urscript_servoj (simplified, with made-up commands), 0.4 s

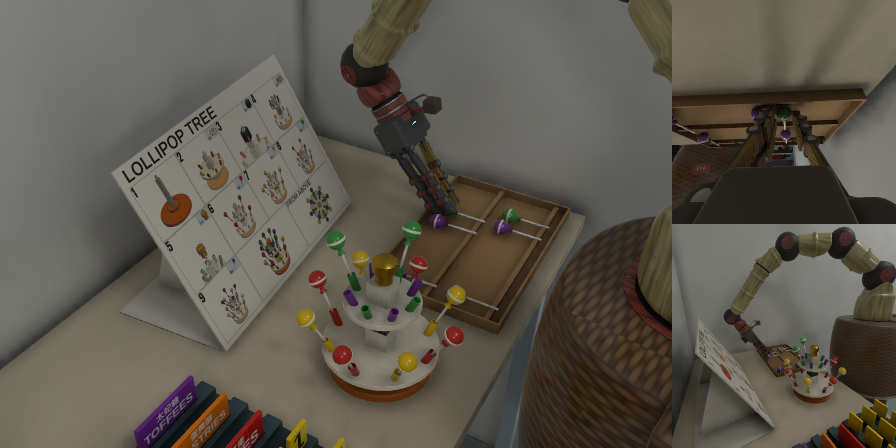R joints 18 54 28 61 -18 71 -17, 521 -245 36, -60 -10 -79, 17 -99 0, 26. Torso joints 334. Base. Camera -51 712 788, 53 -61 -59, -76 -65 0
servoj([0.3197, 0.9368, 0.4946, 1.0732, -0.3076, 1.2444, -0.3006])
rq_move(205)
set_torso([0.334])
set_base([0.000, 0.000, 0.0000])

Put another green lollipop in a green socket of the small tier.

servoj([0.3288, 0.8496, 0.4981, 1.1314, -0.2846, 1.2469, -0.3528])
rq_move(215)
set_base([0.000, 0.000, 0.0001])
